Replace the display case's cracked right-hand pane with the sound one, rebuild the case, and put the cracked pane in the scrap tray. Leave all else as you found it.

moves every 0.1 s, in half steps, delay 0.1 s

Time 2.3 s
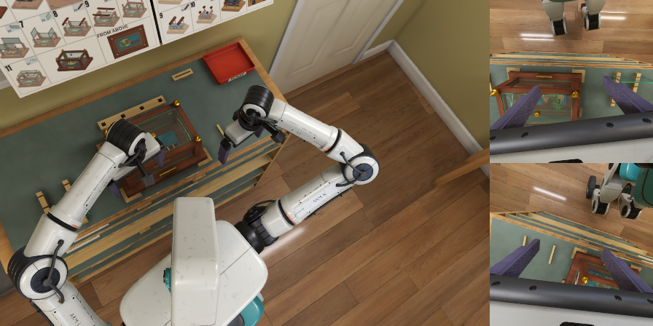C568 R539752352500600500425500434128e606704325 L469750324500600500425500434128e434696258

hold
R500496500 L500496500
R500484500e500484500 L500484500e500484500
R500470500e500468500 L500470500e500468500
R500458500e500458500 L500458500e500458500
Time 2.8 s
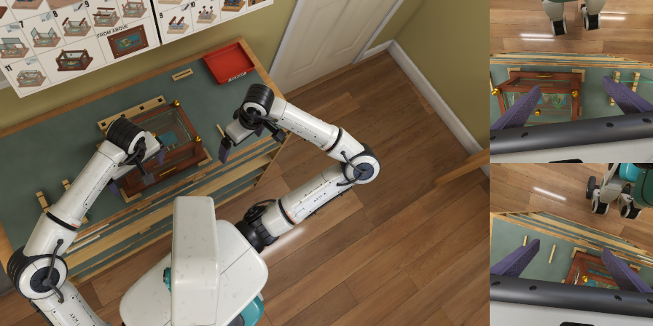C568 R539750352500600500425500434128e606702325 L469748324500600500425500434128e435695258

R500450500e498454498 L500450500e502456500
R500450500e498454500 L500450500e502456500
R500454500e498456500 L500454500e502458500
R500458500e500460500 L500458500e500460500
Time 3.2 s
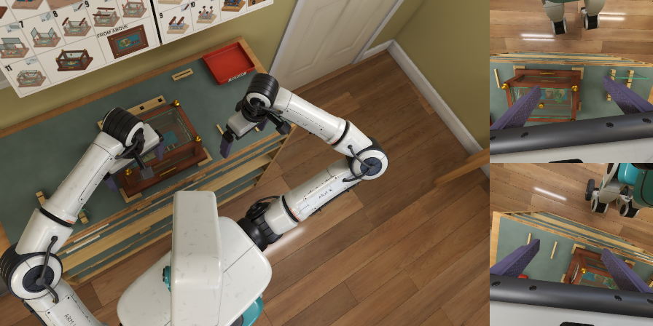C568 R539738352500600500425500434128e606690324 L469736324500600500425500434128e435683258

R500462500e500460500 L500462500e500460500
R500462500e500460500 L500462500e500460500
R500460500e500460500 L500460500e500460500
R500460500e500462500 L500460500e500460500
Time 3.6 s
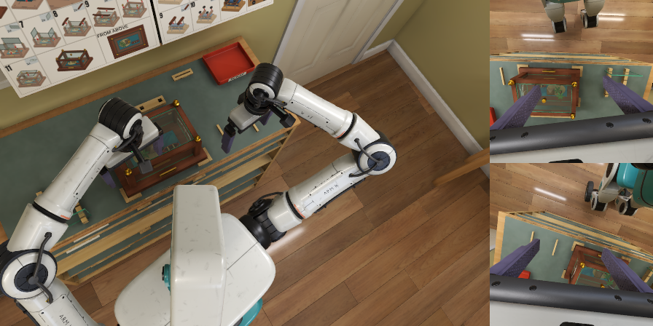C568 R539729352500600500425500434128e606681324 L469727324500600500425500434128e435674258

R500462500e502462500 L500462500e500462500
R500470500e502464502 L500470500e496462499
R500484500e504474503 L500484500e494472501
hold
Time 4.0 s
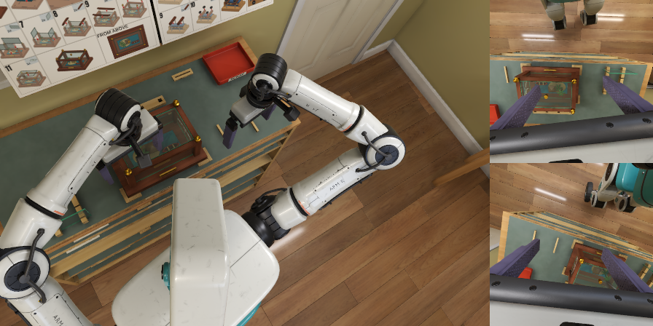C568 R539723352500600500425500434128e606674325 L469720324500600500425500434128e434666258

L500500500
hold
hold
hold
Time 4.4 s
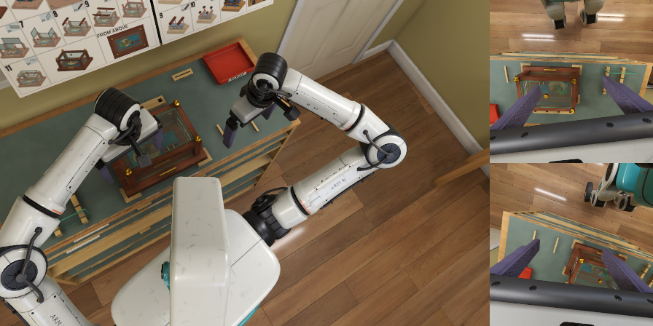C568 R539723352500600500425500434128e606674325 L469721324500600500425500434128e434666258

B500500498
B500500493
B500500485
B500500476
R502498500 B500500468
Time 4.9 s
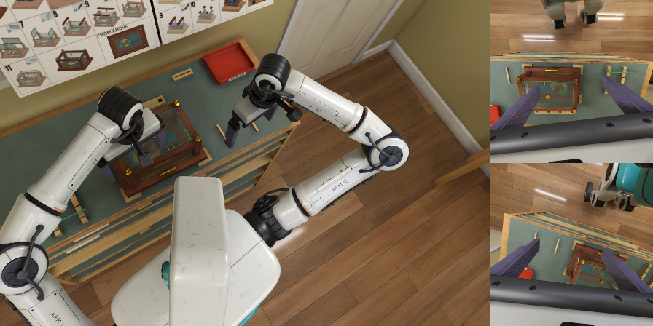C568 R541723352500600500424500436128e608674323 L471721325500600500424500435128e435666260

B500500461
L502500500 B500500455
R502500498 B500500448
B500500442
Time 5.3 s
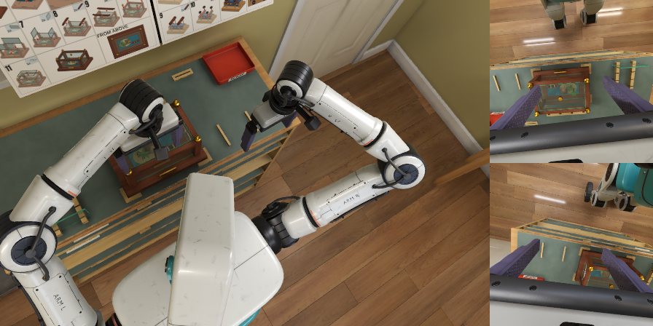C568 R554722348500600500417500445128e617674312 L480721330500600500417500445128e437666270

B500500436
B500500431
B500500427
L502498500 B500500424
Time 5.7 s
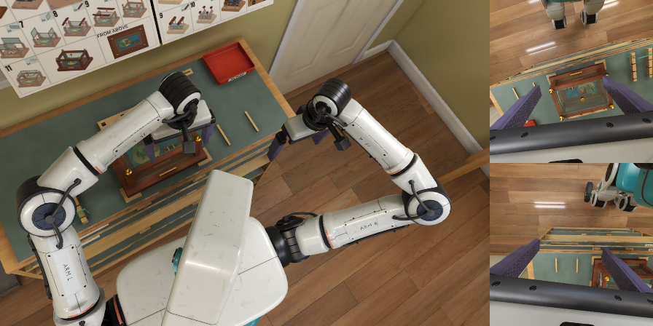C568 R576723337500600500407500465128e631674285 L500721336500600500407500464128e446666289

B500500422
B500500420
B500500418
B500500418
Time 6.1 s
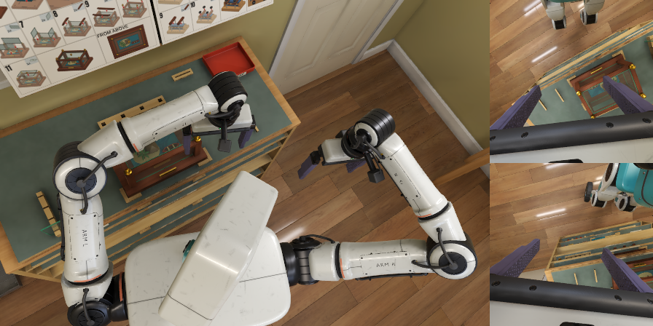C568 R597723320500600500401500488128e637674256 L523720337500600500401500488128e460666305

B500500418
B500500420
B500500422
B500500425
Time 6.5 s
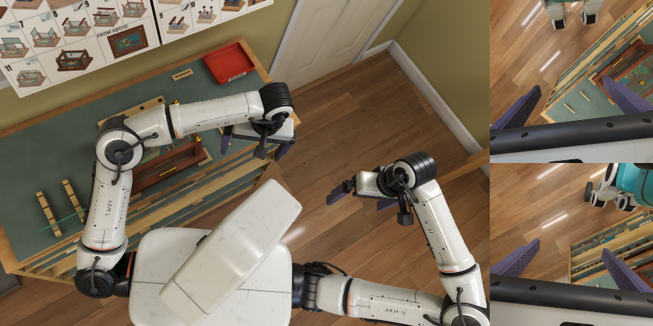C568 R613723298500600500401500513128e637674226 L546720333500600500401500513128e476666317

B500500429
B500500433
B500500438
B500500444
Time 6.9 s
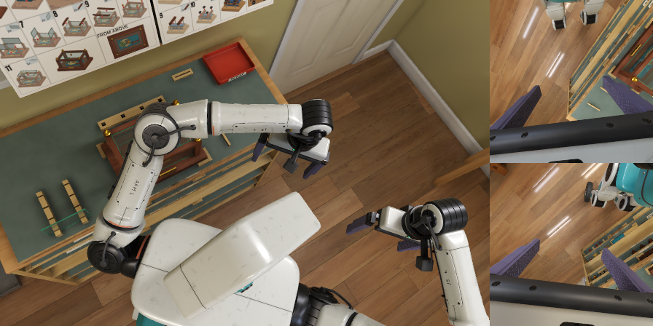C568 R622723279500600500405500532128e632674207 L563720326500600500405500531128e489666323

B500500450
L498500502 B500500456
R500500502 B500500464
B500500472
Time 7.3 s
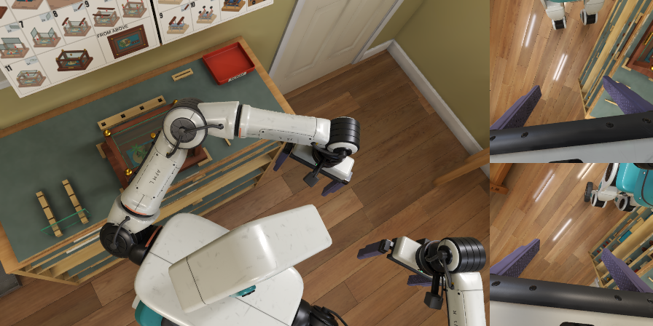C568 R626723261500600500412500547128e623674187 L576720317500600500412500547128e503666327

B500500479
B500500487
R500500502 B501500495
B510500499
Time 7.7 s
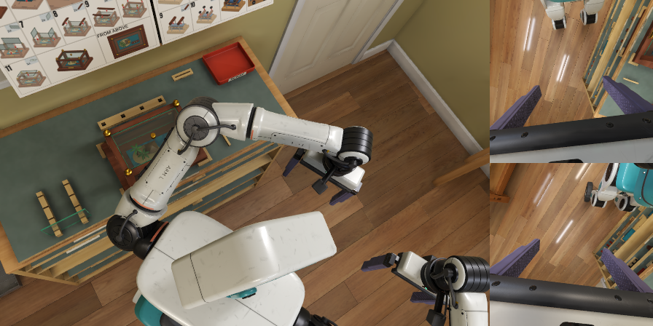C568 R627723255500600500415500552128e621674182 L580720314500600500414500552128e507666327

B525500500
L503502506 B539500500
B546500501
B544500500
